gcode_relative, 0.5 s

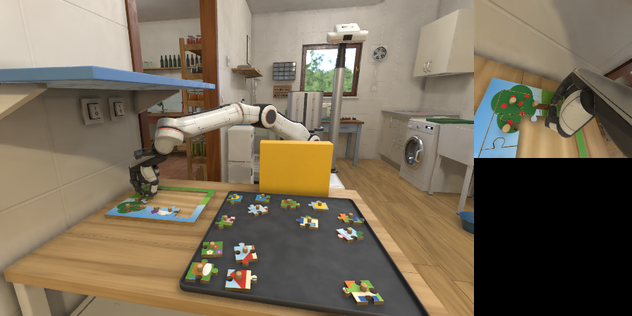R 569 -625 14, -2 -5 -100, -39 -92 5, 0, tips 24 52 154, 26 79 156, 9 64 89, -14 60 79, -31 59 72. Base. Camera 1303 -128 377, -95 -18 -26, -19 98 -1

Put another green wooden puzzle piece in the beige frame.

G91 G1 X0.9 Y1.5 Z-0.3 A0.1 B0.1 C0.5 S0.0
M100 (thumb) 0.0 -3.3 1.1
M100 (index) 0.0 1.8 1.0
